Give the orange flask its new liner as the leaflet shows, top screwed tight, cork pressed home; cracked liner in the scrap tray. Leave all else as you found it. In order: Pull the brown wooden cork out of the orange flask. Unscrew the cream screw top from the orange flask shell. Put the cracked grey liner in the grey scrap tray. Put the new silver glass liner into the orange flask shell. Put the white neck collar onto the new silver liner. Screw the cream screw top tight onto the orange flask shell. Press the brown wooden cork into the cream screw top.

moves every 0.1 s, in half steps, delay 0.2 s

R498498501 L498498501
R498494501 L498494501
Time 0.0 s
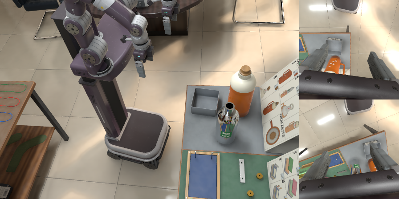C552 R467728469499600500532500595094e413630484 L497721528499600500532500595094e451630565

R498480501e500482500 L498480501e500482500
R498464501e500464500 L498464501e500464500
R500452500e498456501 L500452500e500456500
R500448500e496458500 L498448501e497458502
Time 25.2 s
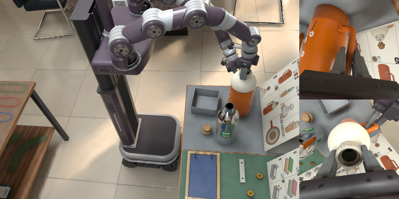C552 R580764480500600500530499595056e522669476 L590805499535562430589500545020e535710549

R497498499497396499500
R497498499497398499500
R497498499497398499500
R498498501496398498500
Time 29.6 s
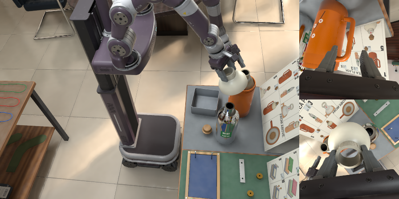C552 R550733447541591490433522429056e483626463 L581783509546567442577501563054e534678548

R425484412495536482500e449488483 L471410454505486504507e443412458
R422484410494538480500e455490481 L478416443503486501500e443426455
R420482408493538481500e460490482 L487424430501484497506
R422484410491540482500 L499446420495484492500
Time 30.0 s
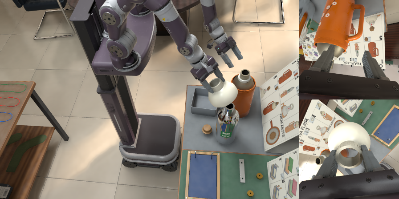C552 R535729430550583476421533448056e472623460 L575764499551570450569501572067e523659539

R423484412491540482500 L512464419491484486500
R426484417489538483500 L516480435490488488500
R431484425490536485500 L513490456492492491500
R446486444491530489500 L507496481496496493500
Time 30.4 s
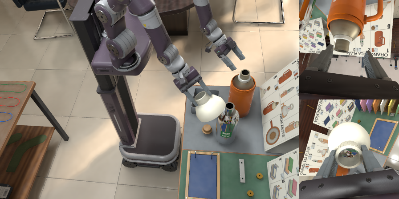C552 R521727414552575460415541467056e464622457 L576756484560565453561500579073e516657528

R461490465493520493500 L501496497498500497503
R479494482495510496500 L498498504
hold
R497498499
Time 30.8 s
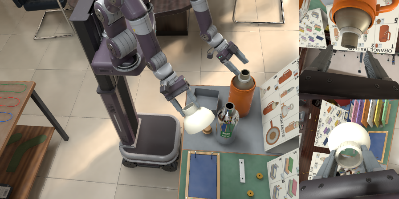C552 R511724403550569447414547480056e461622456 L578755480564561453559500580076e516659526

R498498501
hold
hold
hold
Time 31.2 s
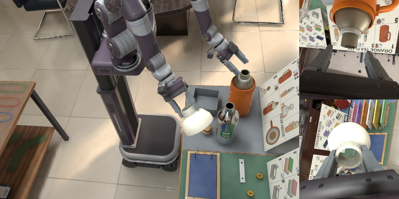C552 R511724402549569446414547480056e461622456 L578755480564561453560500580076e516659526

hold
R498498504 L498498504
R499498506
L498498504
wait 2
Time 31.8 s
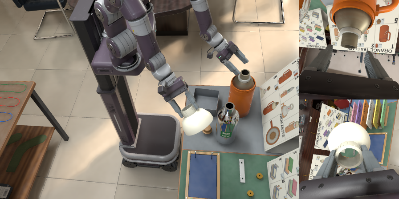C552 R511724403549569446414547480056e462622456 L578755481564561453560500580076e516659526

hold
L506512494
L513526487
L516532485
L516532488
L512524492
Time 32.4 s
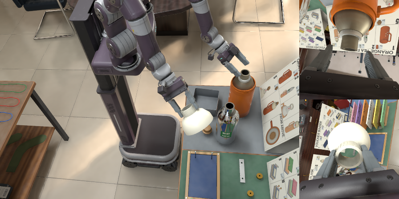C552 R511724403549569446414547480056e462622456 L580759478563561453560500580076e518664525

L507514496
hold
hold
L499498503500498500463
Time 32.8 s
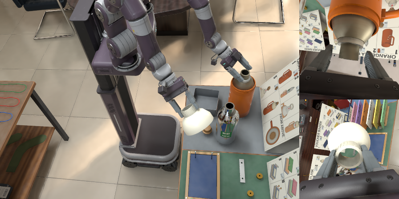C552 R511724403549569446414546480056e461622456 L582764476563561453560500580076e519669524

hold
hold
L499498503500500500494
hold
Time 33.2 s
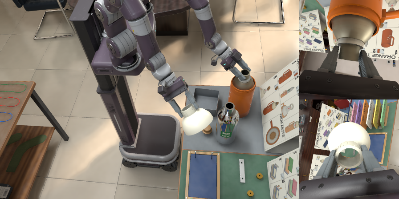C552 R511724403549569446414547480056e462622456 L583764476564561453559500581042e519669523

hold
L497486502
L497470502
L500450500
L499436503
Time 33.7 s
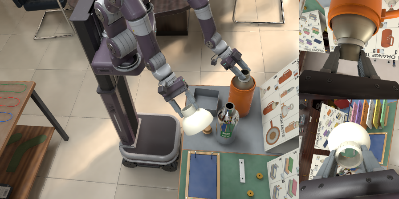C552 R511725402549569446414546480056e462622456 L582762476563562454559500581042e518666524

L499418503
L499406503
L500400500
L500398500
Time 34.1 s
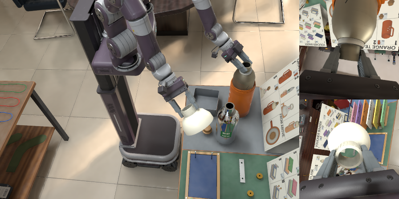C552 R511724403549569446414546480056e461622456 L582746476563562454559500581042e514654527

L501396502
L501396502
L501396502
L499396503
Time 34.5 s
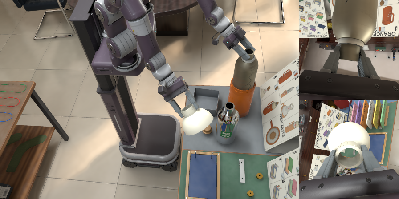C552 R511724403549569446414546480056e462622456 L582723476563562454559500581042e507640532

L492398503
L479406504499502498500
L444438509501506502500
L411468514502510503500
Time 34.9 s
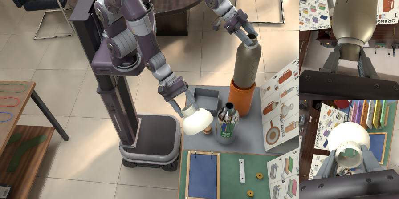C552 R511725403549569446414546480056e462622456 L579703477562563453560500580042e499630538

L395498517505512504500
L398516518505512504500
L409544517502510503500
L425568517498508501500
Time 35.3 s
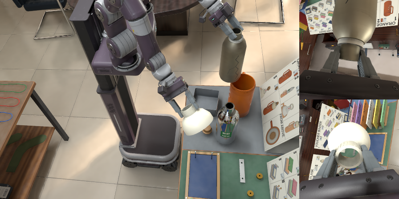C552 R511724403549569446414547480056e462622456 L560703480557566451565500576042e487622544

L440584517499508498500
L449592516499508498500
L455594515497506499500
L459594517497504499500
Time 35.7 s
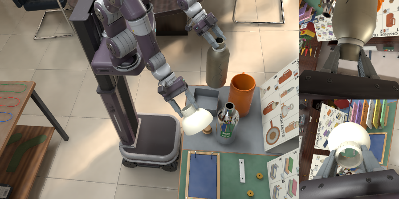C552 R511724403549569446414546480056e462622456 L547721483556563447569499572042e488626540

L461592517499504498500e540558451
L465584515500504500500e539562454
L474564512498504501500
L482540509
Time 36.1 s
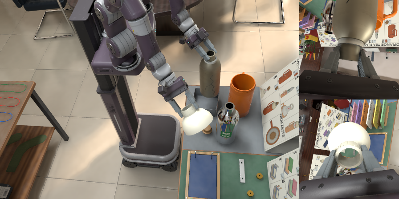C552 R511724403549568446414547480056e462622456 L540741486556561444571500570042e497639530

L490516506
hold
L496496505
hold
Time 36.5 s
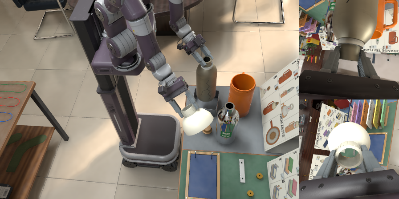C552 R511724403549569446414546480056e462622456 L538747486555562443572500569042e499644528

L498500504
L498514501
L498530501499500498500
L498546504
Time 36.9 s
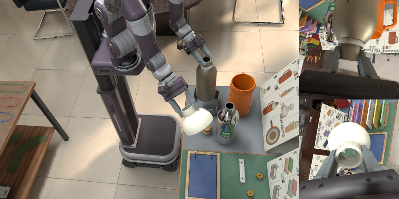C552 R511724403549569446414547480056e462622456 L538748486555561443572500569042e499645527

L496554505
L496556505
L496554505
L496542505
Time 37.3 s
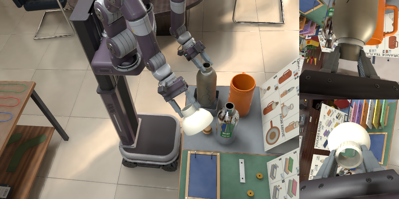C552 R511724403549569446414546480056e462622456 L538761486555560442572500569042e504657522

L496530505
L497518502
L498512504
L496504505
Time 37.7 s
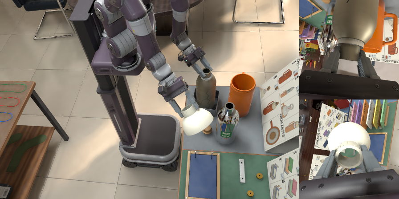C552 R511725403549569446414546480056e462622456 L538768486555561443572500569042e506664520

hold
hold
hold
L499496503500500500500
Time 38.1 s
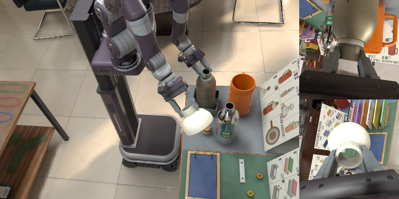C552 R511725403549569446414547480056e462622456 L538768486555560442572500569042e506665520

hold
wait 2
L497498502499500498538
hold
L498498504500500500500
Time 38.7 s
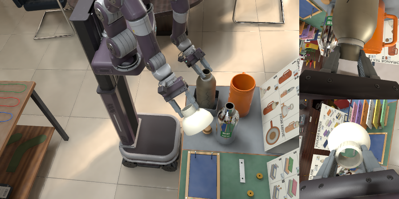C552 R511725402549569446414546480056e462622456 L538768486555560443572500569042e506665520

hold
hold
L491492508
L485484517501500502500
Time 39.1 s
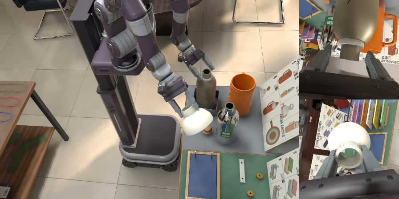C552 R511724403549569446414547480056e462622456 L538768486555560443572500569080e506665520

L489462509
L505438492499500498500
L523428469499502498500
L536430449499502498500
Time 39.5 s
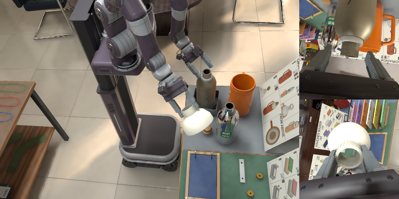C552 R511724403549569446414546480056e462622456 L536762488555561443572500569080e504657522

L539448430499504498500
L536470415500508500500
L534488408500508500500
L530496405500508500500
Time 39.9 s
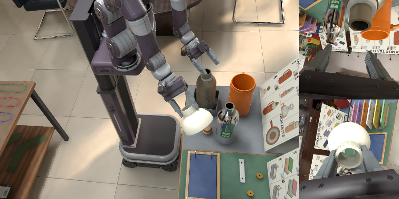C552 R511724403549568446414547480056e462622456 L544750475554560441574500567080e501649522

L526506407501508502500
L525514408501508502500
L521526418500508500500
L517540430499506498500
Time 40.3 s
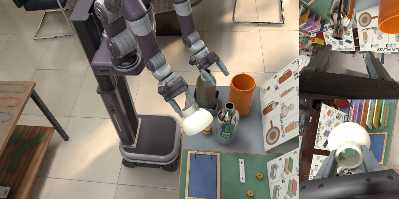C552 R511724402549569446414547480056e462622456 L550751454550561439578500563080e502656514

L511542450497504499500
L504534469
L500520486499502498500
hold
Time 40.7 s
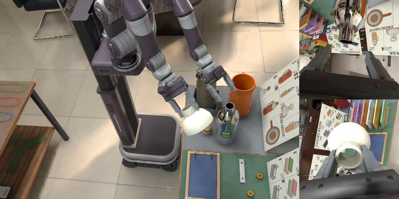C552 R511725402549569446414546480056e462622456 L554758440547561436580500560080e504668508

hold
hold
L500510496
L501522487498502501500
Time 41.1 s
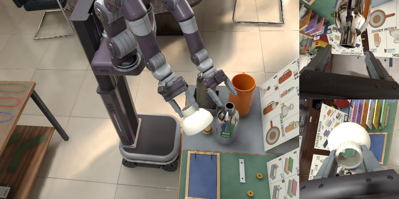C552 R511724403549569446414547480056e462622456 L554760438548560436580499559080e504669508

L504530483
L506534484
L506530487
L505522490
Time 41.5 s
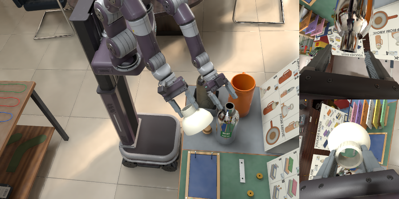C552 R511724402549569446414546480056e462622456 L556767435547560435581500559080e505677506

L504514495
L502508499
L500504500
hold
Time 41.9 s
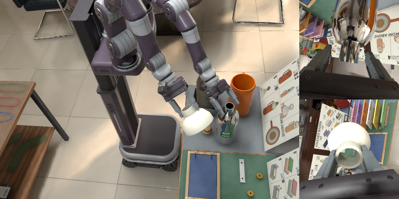C552 R511724403549569446414547480056e462622456 L557771433547560435581500559080e505682505

hold
L499498503500500500460
L499498503500500500460
L499498503500500500467
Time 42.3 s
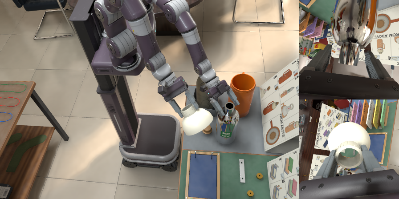C552 R511724403549569446414547480056e462622456 L557771432547560435581500559071e505682505

hold
hold
hold
L497480502500500500494
L498462501
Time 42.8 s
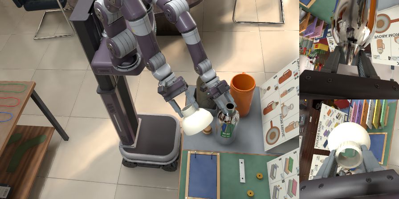C552 R511724403549569446414547480056e462622456 L557771432547560435581500559042e505682505

L500434500
L500418504
L508404509499498498500
L515396516497496499500
